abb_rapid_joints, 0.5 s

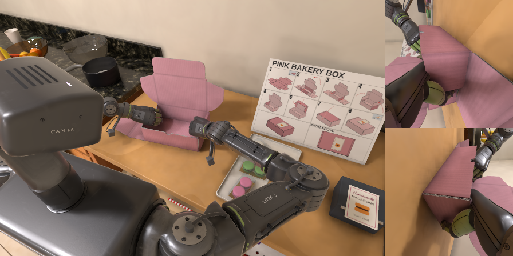R joints 74 39 -89 103 51 -30 -30, 551 -36 30, 71 5 -70, -6 100 1, 15, tips 16 31 123, 19 61 124, 4 61 123, -12 62 121, -27 64 109. L joints 77 60 -94 102 96 -21 -79, 549 189 24, 71 -5 -70, 8 100 1, 0, tips 14 -42 122, 16 -55 125, 4 -53 124, -12 -49 121, -27 -52 109. Torso joints 388. Base. Camera -79 -308 714, 64 33 -69, 40 -92 -7
T_ROB_R: MoveAbsJ [73.8,39.1,-89.3,103.0,51.4,-30.4,-29.7], vmax, fine, tool0;
T_ROB_R: g_MoveTo 15.1;
T_ROB_R: Set_thumb [16.5,30.5,123.3];
T_ROB_R: Set_index [19.3,60.8,124.3];
T_ROB_R: Set_middle [3.9,60.5,123.4];
T_ROB_R: Set_ring [-12.3,62.1,121.1];
T_ROB_R: Set_little [-27.3,63.7,109.1];
T_ROB_L: MoveAbsJ [76.7,59.9,-94.0,102.2,96.0,-21.5,-78.9], vmax, fine, tool0;
T_ROB_L: g_MoveTo 0.0;
T_ROB_L: Set_thumb [14.0,-42.0,122.1];
T_ROB_L: Set_index [16.3,-55.1,124.6];
T_ROB_L: Set_middle [3.8,-52.6,124.4];
T_ROB_L: Set_ring [-12.4,-49.2,121.4];
T_ROB_L: Set_little [-27.4,-51.6,109.1];
Set_torso [387.6];
Set_base [0.0,0.0,0.0];

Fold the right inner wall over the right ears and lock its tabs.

T_ROB_R: MoveAbsJ [79.5,38.4,-94.0,100.7,63.5,-30.0,-34.2], vmax, fine, tool0;
T_ROB_R: g_MoveTo 13.6;
T_ROB_R: Set_thumb [15.5,36.1,122.1];
T_ROB_R: Set_index [20.3,62.0,123.9];
T_ROB_R: Set_middle [3.9,62.5,124.4];
T_ROB_R: Set_ring [-12.3,59.1,121.1];
T_ROB_R: Set_little [-27.2,61.7,109.1];
T_ROB_L: MoveAbsJ [75.5,60.0,-93.9,102.0,96.8,-20.4,-81.0], vmax, fine, tool0;
T_ROB_L: Set_thumb [11.4,-58.1,115.2];
T_ROB_L: Set_index [19.3,-37.5,116.7];
T_ROB_L: Set_middle [4.3,-48.1,122.2];
T_ROB_L: Set_ring [-12.1,-47.3,120.5];
T_ROB_L: Set_little [-27.3,-51.5,109.0];
Set_base [-0.1,0.0,0.0];
